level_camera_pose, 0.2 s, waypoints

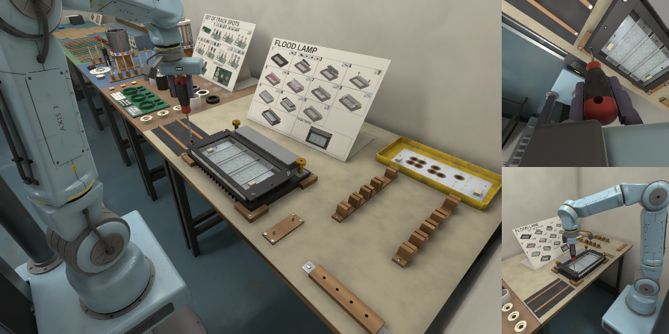R -205 284 703, 0 100 0, 100 0 -9, 31. Base. Camera 499, -2 61 79, 100 3 0
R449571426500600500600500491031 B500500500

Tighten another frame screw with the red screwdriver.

R449571426500600500598500482025
